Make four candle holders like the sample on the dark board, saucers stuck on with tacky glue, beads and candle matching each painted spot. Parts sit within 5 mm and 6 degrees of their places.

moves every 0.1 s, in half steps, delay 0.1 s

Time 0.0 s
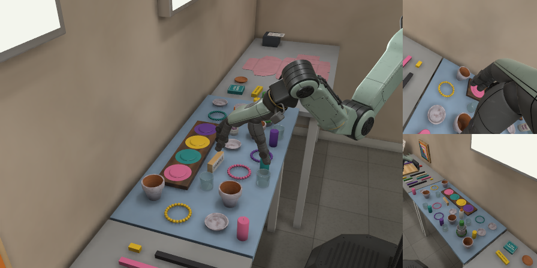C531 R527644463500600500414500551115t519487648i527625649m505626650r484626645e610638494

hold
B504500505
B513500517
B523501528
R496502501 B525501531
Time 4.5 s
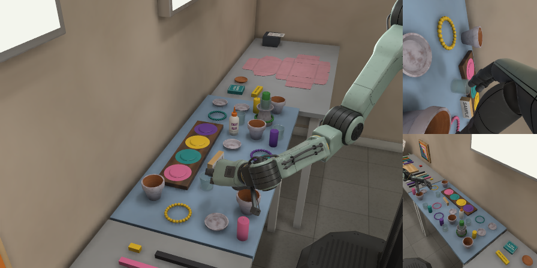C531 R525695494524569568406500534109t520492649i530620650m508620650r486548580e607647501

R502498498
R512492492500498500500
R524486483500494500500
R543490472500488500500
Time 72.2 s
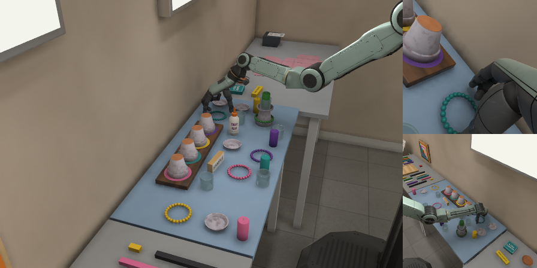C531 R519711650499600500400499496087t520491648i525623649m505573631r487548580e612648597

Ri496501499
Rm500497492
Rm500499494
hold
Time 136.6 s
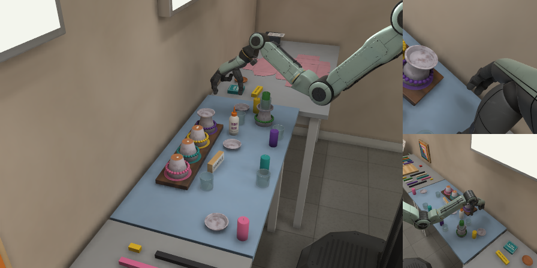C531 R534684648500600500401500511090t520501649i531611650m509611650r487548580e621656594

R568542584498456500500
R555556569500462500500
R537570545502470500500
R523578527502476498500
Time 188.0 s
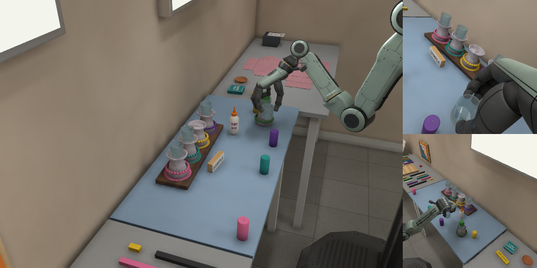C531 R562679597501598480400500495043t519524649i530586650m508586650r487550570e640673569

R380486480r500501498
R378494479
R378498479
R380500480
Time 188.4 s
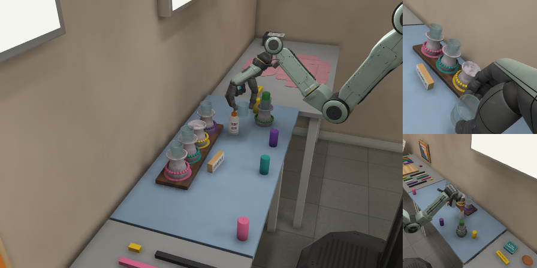C531 R535676592502598479400501495043t519524649i530586650m508586650r487551567e623666573

R380500480
R381502480
R387504482
R407512486
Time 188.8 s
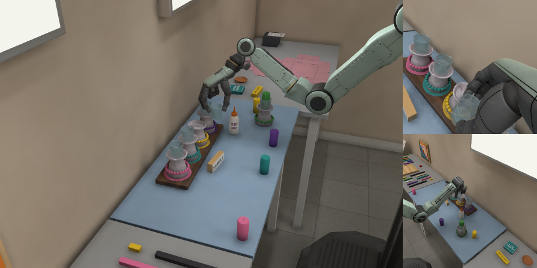C531 R508676587502598479400501495043t519524649i530586650m508586650r487551567e606655574

R435522490
R464522496
R488512499
hold
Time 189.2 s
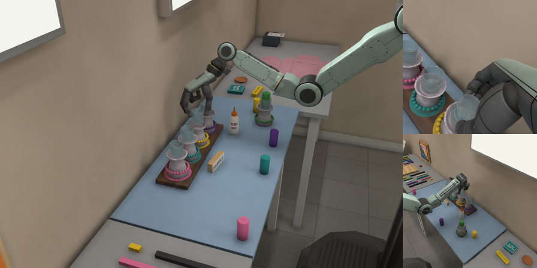C531 R495680585502598479400501495042t519524649i530586650m508586650r487551567e600651573

hold
R502502502
hold
R499502504
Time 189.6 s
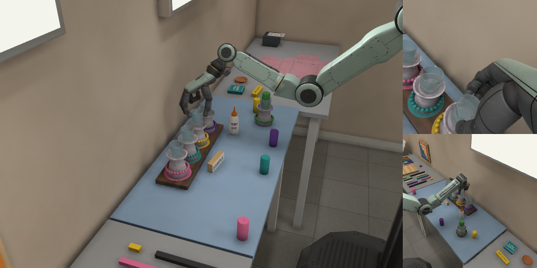C531 R495680585501598479400500496042t519524649i530586650m508586650r487551567e601652573

hold
hold
hold
R502512500
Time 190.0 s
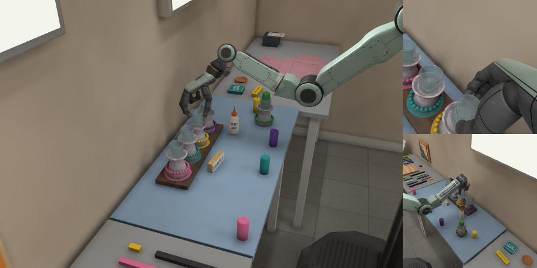C531 R495680586501598479400500496042t519524649i530586650m508586650r487551567e601652573

R502524500
R502524500
R502516500
R500508500
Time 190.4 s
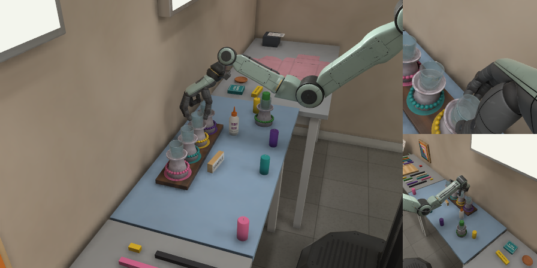C531 R496685586501598479400500496042t519524649i530586650m508586650r487551567e602653573

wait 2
Rt500505499i500498500m500497499
Rt500501500i500501500m500499500
R502504498t500499500m500501500
Ri500501500m500501500
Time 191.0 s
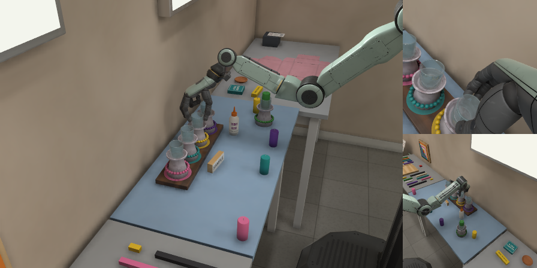C531 R495685586500598479400500496044t520523649i531587650m508586650r487551567e602653573

Rt500499500i500501500m500501500
R500502500t500499500i500501500m500501500
Rt500495500i500505500m500506500r500500501
Rt500492500i500508500m500511500r500498506
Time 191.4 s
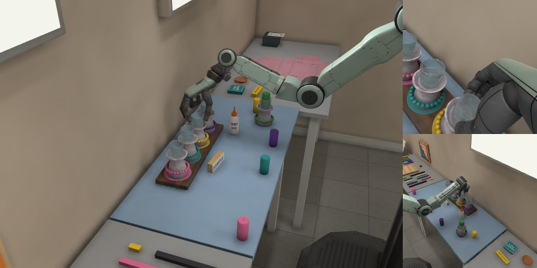C531 R496685586501598479400500496047t519522649i531588650m508588650r487551567e602653573

Rt500491500i500510500m500511500
Rm500506500r500499506
Rt500497500r500499507
Rr500499506
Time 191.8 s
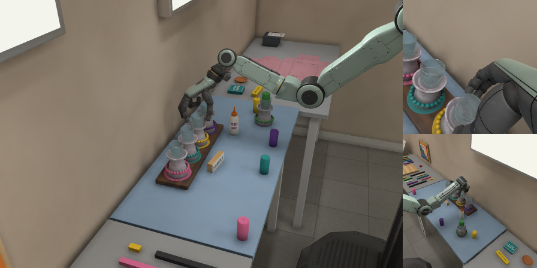C531 R496685586501598479400500496066t519513649i531598650m508599650r487549574e602653573

hold
Rr500500502
R500484500
R500454500
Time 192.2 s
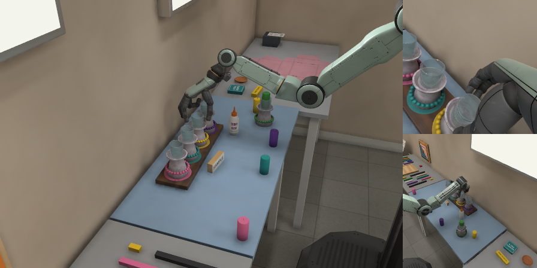C531 R496685586501598479400500496067t519513649i531599650m508599650r487548579e602653573

R512434501502498500500
R537434500
R568452498502496498500
R598478499504492499500
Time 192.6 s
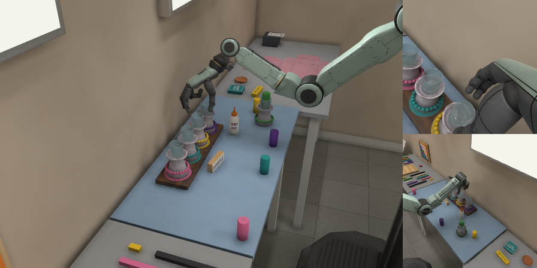C531 R501672586500598481400499495067t519513649i531599650m508599650r487549580e604654573

R615496498506490499500
R619500499506490499500
R621502498507488497500
R621506498509488498500
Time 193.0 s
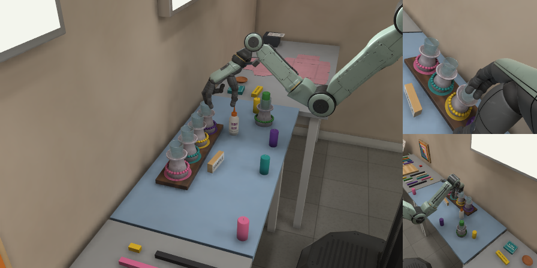C531 R526670586500599486401498488067t519513649i531599650m508599650r487549580e620665571

R621512498509488498500
R619518497507486497500
R617530499507486497500
R613544500509488498500
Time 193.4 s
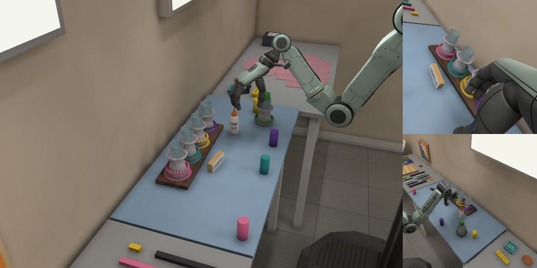C531 R553673586500600493402499479067t519513649i531599650m508599650r487549580e638673565

R597560499506490499500
R579578497506490499500
R554582497506492499500
R527574500504494499500
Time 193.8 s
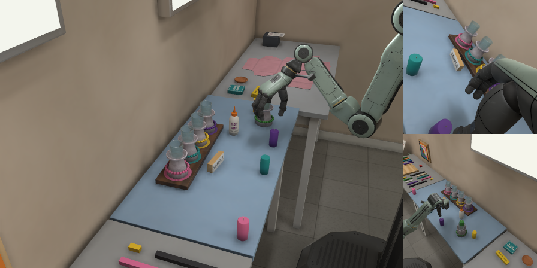C531 R574689586499600499404499471067t519513649i531599650m508599650r487549580e657678554

R510550500
R502522500
hold
hold
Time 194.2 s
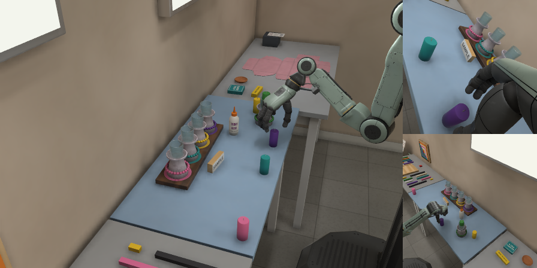C531 R575696586500600500405500470067t519513649i531599650m508599650r487549580e660678551

hold
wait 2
R500498498
hold
R500498498
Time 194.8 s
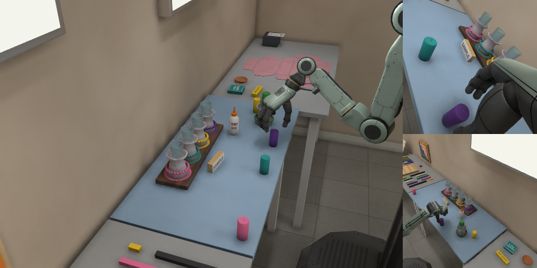C531 R575696586500600500405500470067t519513649i531599650m508599650r487549580e660678551

hold
hold
R498514500t500502500i500498500m500498500
R498526500t500505500i500495500m500495500
R500526500i500495500m500495500
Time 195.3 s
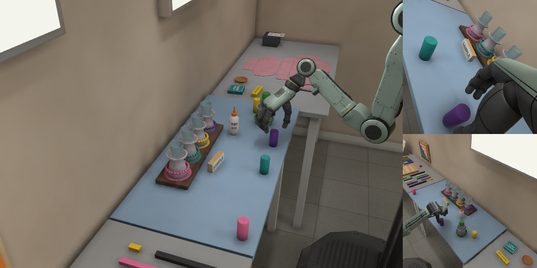C531 R575699586500600500405500470064t519514649i531597650m508597650r487549580e661678550

R500522500t500504500i500495500m500495500
R502514500t500504500i500496500m500496500
Rt500499500i500499500m500499500
Rt500504499i500498500m500498499r500500499
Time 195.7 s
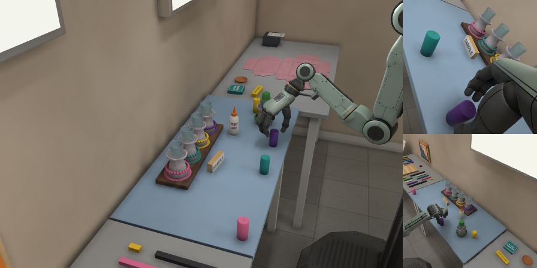C531 R575702586500600500405500470052t520520648i531591650m508591650r487548579e663678549

Rt500501500i500499500m500499500r500499500
Rt500504500i500497500m500497500r500500501
Rt500506500i500495500m500495500r500500501
Rt500509500i500492500m500492500
Rt500511500i500490500m500490500
Rt500510500i500489500m500489500
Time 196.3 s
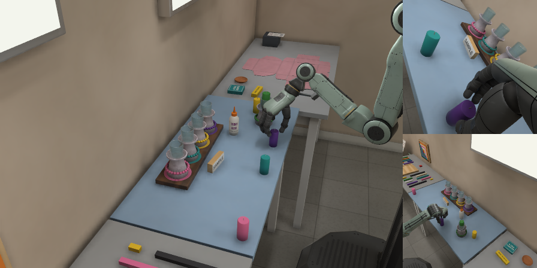C531 R575702586500600500405500470036t520528649i531583650m508584650r487548580e663678549

Rt500499500i500499500m500499500
Rt500503499i500499499m500499499r500500498
Rt501508498i499498499m500498498r500500496
R498494500t501511498i499495499m500495498
R498468500m500495499r500500496
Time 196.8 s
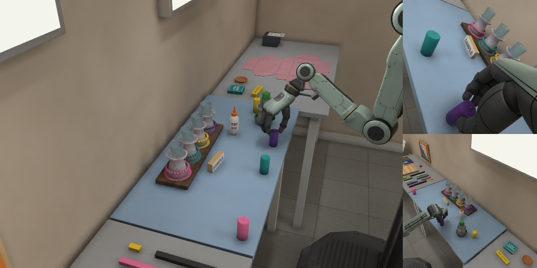C531 R575702586500600500405500470029t520532648i531580650m508580649r487548578e662678549

R493436503500498500500t500508498i500495499m500495499r500500497
R476410509500496500500m500495499r500500497
R453398516r500500497
R431408526498496500500i499495499r500501497
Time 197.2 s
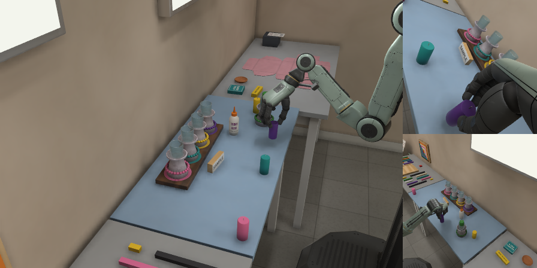C531 R571686587500600500405500468028t520532648i531579650m508580650r487548574e651677559

R413424532
R402440536500496500500r500501497
R395452539
R389460539500498500500r500501497
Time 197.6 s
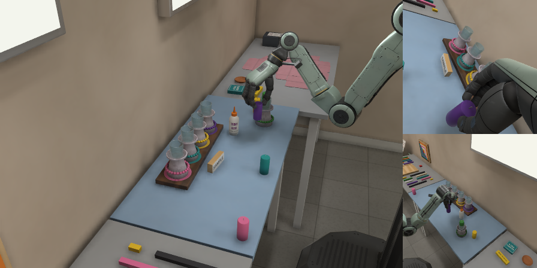C531 R551670594501600500406500465028t520532648i531579650m508579650r487550570e628668574

R387464541500496500500
R386470543502496502500
R386474543501496504500r500502499
R395476539501496504500
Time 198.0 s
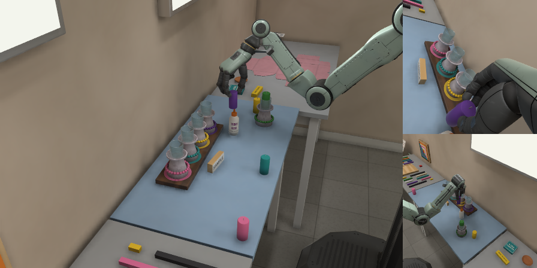C531 R526663603502600499407501462028t519532648i531579650m508579650r487550568e608653583

R404476536502494502500
R424494529502494502500
R449518520501494504500
R473522511
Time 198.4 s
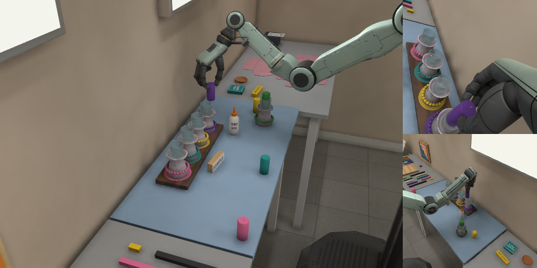C531 R507660610502600499409501458028t519532648i531579650m508579650r487552567e597640589

R493510505
hold
R502502500
hold
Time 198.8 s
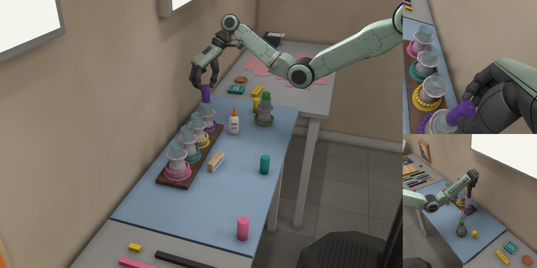C531 R505662611500600500410500457028t519532648i531579650m508579650r487552567e597640589

hold
hold
R500502502
hold
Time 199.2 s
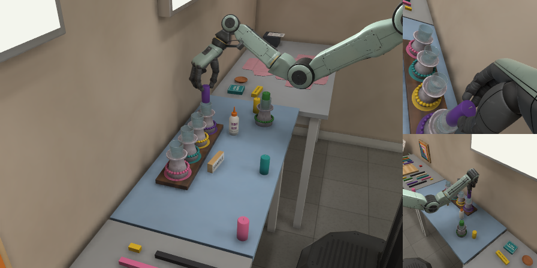C531 R504662611500600500410500457028t519532648i531579650m508579650r487552567e597640589

R500500500
hold
hold
R500520500
R502540500
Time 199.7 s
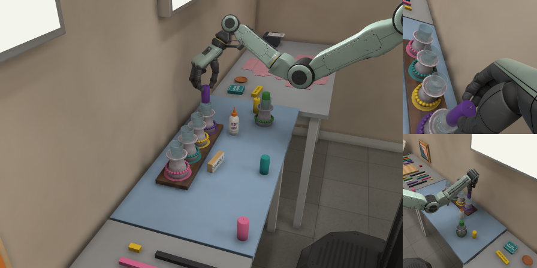C531 R504663611500600500410500457028t519532648i531579650m508579650r487552567e597641588

R502550500498500500500
R502548500
R502540500
R502526500
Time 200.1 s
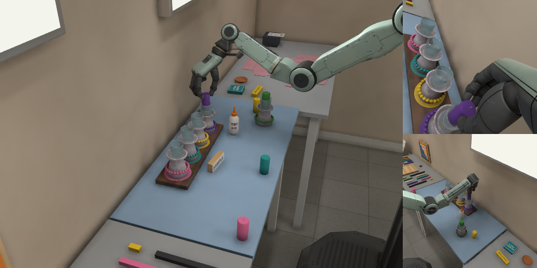C531 R505674611500600499410500457028t519532648i531579650m508579650r487552567e600644587

R500512500
hold
hold
Rt501506499i500497499m500497499
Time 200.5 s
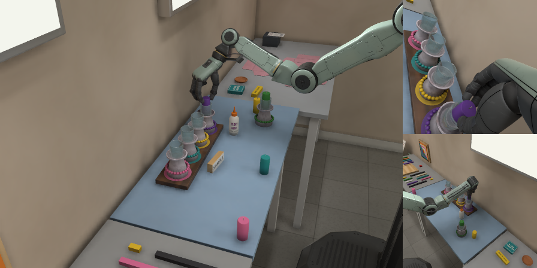C531 R505676612500600499410500457028t520532648i531579650m508579650r487552567e600644587

Rt500502500i500499500m500499500
Rt500499500i500501500m500501500
hold
R500502500t500499500i500501500m500501500
Ri500501500m500501500
Rt500497500i500503500m500503500
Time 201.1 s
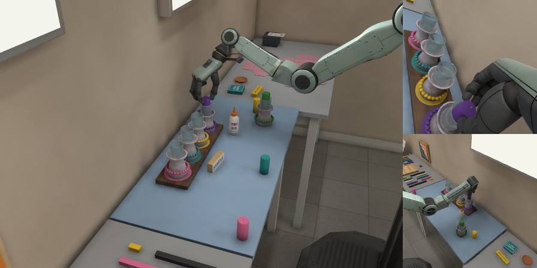C531 R505676612500600499410500457031t519530648i531580650m508580650r487552567e600645587

Rt500493500i500508500m500508500r500498503
Rt500491500i500510500m500510500r500497507
Rt500494500r500497508
Rr500498508
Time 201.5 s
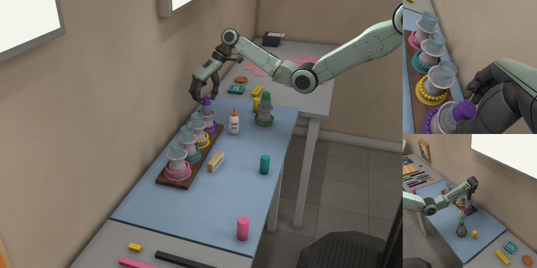C531 R505676612500600499410500457047t519523648i531589650m508589650r487550572e600645587

Rr500499506
R500494500
R500470500
R505442503
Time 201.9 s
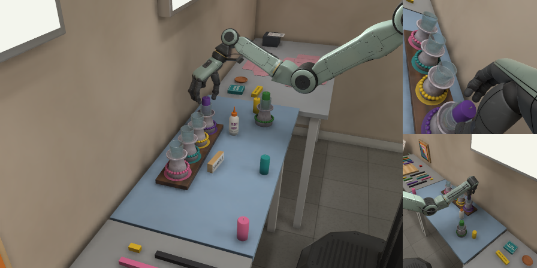C531 R505675611500600499410500457050t519521648i531591650m508591650r487548579e600644587

R530434523
R560442546
R582464565
R593488573
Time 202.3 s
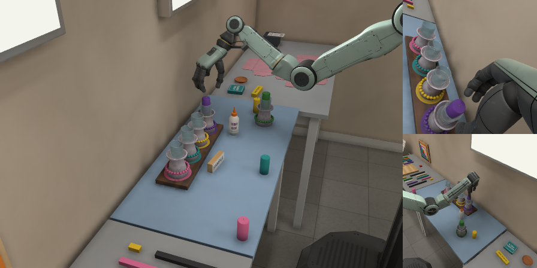C531 R516661620499600499409499457051t519521648i531591650m508591650r487548579e603644593

R596504576
R594508574
R594514574
R594522574
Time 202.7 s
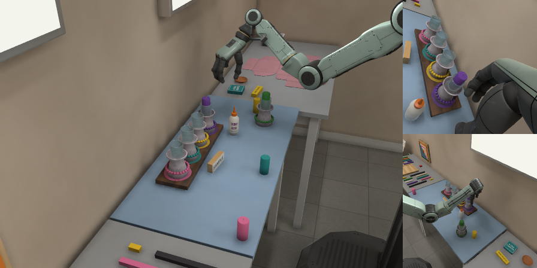C531 R534662635499600499410499457051t519521648i531591650m508591650r487548579e614647601

R593532571
R589542569
R582558563502500498500
R572570557
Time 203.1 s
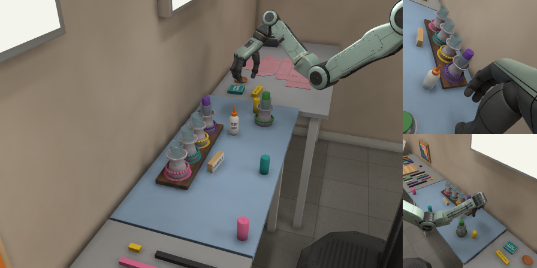C531 R555670651499600499410499457051t519521648i531591650m508591650r487548579e626651605

R556586543
R538592531
R521584517
R509564506
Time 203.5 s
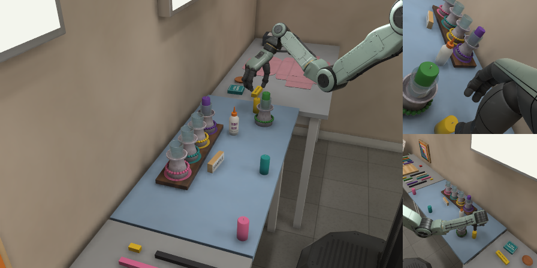C531 R566689660500600499410499457051t519521648i531591650m508591650r487548579e632654605

R504534501
hold
hold
hold
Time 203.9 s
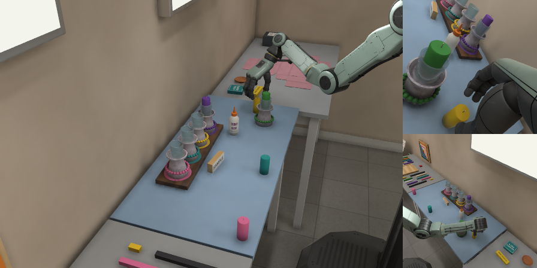C531 R567696660500600500410500457051t519521648i531591650m508591650r487548579e633655604

R498500500
hold
R500506500
R500518500
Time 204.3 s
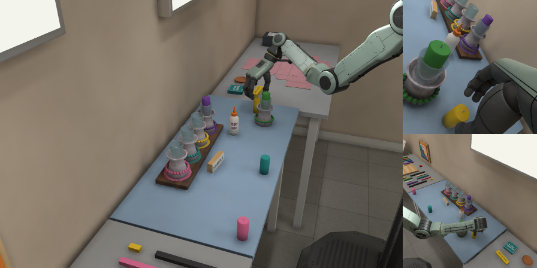C531 R566696660500600500410500457051t519521648i531591650m508591650r487548579e633655604

R500526498
R500526498
R500518500
hold
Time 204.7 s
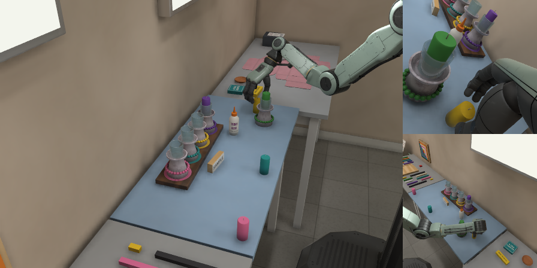C531 R566702660500600500410500457051t519521648i531591650m508591650r487548579e633656603

hold
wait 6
Rt500504500i500497500m500497500
R500498500t500507500i500493500m500493500
Rt500510500i500490500m500490500
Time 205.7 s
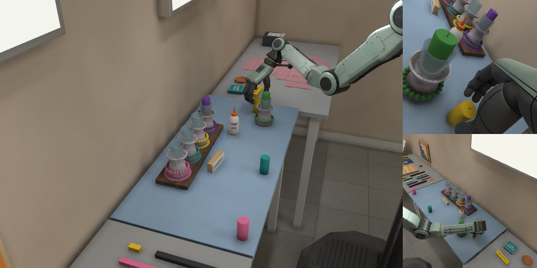C531 R566702660500600500410500457045t519524649i531588650m508588650r487548579e633656603

Rt500511500i500489500m500489500
Rt500506500i500494500m500493500
Ri500499500m500498500
Rt501506498i499499499m500498498r500501497
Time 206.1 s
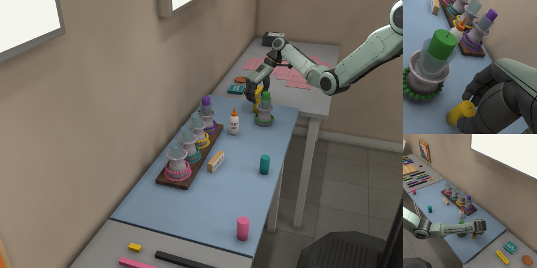C531 R566701660500600500410500457029t519531649i531580650m508580650r487548579e633656603

Rt501509498i499497499m500497498r500500496
R500484498t501508498
R498454498t500508498i500494499m500495499r500500497
R492424492r500500497
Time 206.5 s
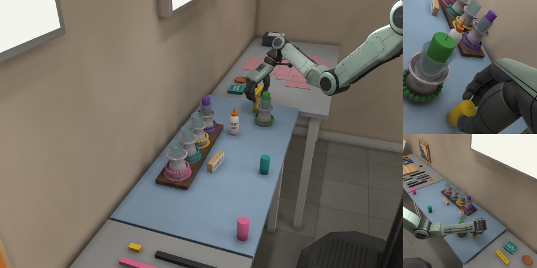C531 R566694660500600500409500458028t520533648i531579650m508580649r487549575e633655604

R483400482r500500497
R470394467t501509498i499496499r500501497
R457400454r500501497
R443414443
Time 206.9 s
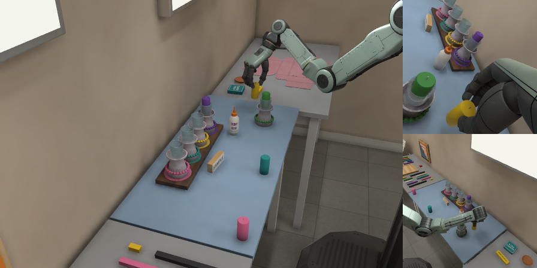C531 R560674653500600501409500458028t519532648i531579650m508580650r487549571e628652605

R433430432r500501497
R428444425
R423454420
R420466417r500502499
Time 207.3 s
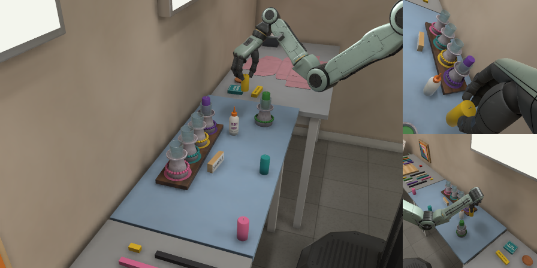C531 R544661636500600500409500457028t519532648i531579650m508580650r487550568e618650600

R418474415
R418480415
R418486415
R419492413
